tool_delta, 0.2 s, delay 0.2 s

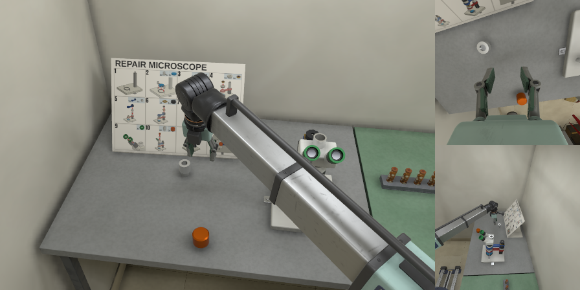R -38 742 781, 4 99 14, 96 0 -28, 52. Base. Camera 891, 0 67 74, 100 -1 0

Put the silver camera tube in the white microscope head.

R532433558501485484500
